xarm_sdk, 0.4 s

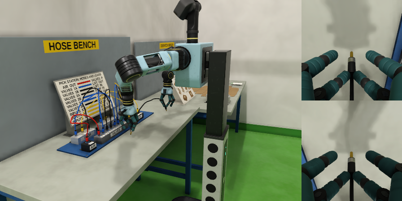R 307 -252 99, 1 9 -100, -100 4 -1, 40, tips 19 -28 131, 19 28 131, -19 9 132, -19 -10 132. L 326 246 100, 0 -10 -100, 100 -4 1, 40, tips 19 28 131, 19 -28 131, -19 -9 131, -19 10 131. Base. Camera -325 1317 574, 42 -87 -25, -90 -43 -2
right.set_servo_cartesian([306.7, -252.4, 99.3, -179.6, 5.1, -92.2])
right.set_gripper_position(307)
right.move_thumb(18.6, -28.4, 131.1)
right.move_index(18.6, 28.1, 131.1)
right.move_middle(-18.6, 8.8, 131.5)
right.move_ring(-18.6, -10.0, 131.5)
left.set_servo_cartesian([325.8, 245.5, 99.6, 179.5, 5.6, 87.8])
left.set_gripper_position(303)
left.move_thumb(18.6, 28.0, 130.9)
left.move_index(18.6, -28.1, 131.0)
left.move_middle(-18.6, -9.4, 131.2)
left.move_ring(-18.6, 9.8, 131.5)
base.move(0.0, 0.0, 0.0)

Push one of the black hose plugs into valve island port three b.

right.set_servo_cartesian([313.4, -252.8, 97.2, -179.9, 5.1, -92.2])
right.set_gripper_position(306)
right.move_index(18.6, 28.2, 131.1)
right.move_middle(-18.6, -7.6, 123.5)
right.move_ring(-18.6, 6.7, 123.5)
left.set_servo_cartesian([332.4, 245.5, 97.2, 179.8, 5.6, 87.8])
left.set_gripper_position(306)
left.move_thumb(18.6, 28.6, 130.7)
left.move_index(18.6, -28.3, 131.1)
left.move_middle(-18.6, 7.1, 123.3)
left.move_ring(-18.6, -6.9, 123.4)
base.move(-0.3, 0.0, 0.0)
